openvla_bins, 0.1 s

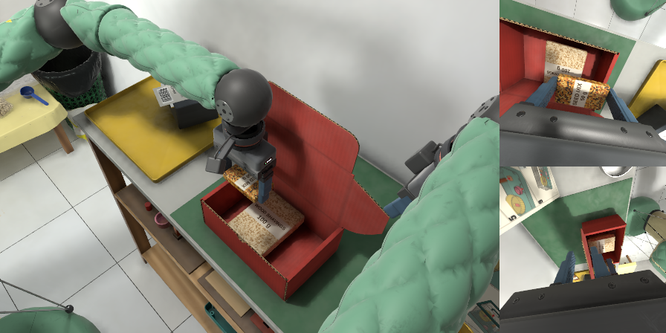R 226 53 601, -23 41 88, -73 53 -44, 30. L -10 29 773, 0 64 77, -71 -54 45, 89. Base. Camera 750, -1 -64 -77

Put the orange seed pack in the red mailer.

128 128 128 128 128 128 70 136 136 125 128 129 129 184 128 128 128
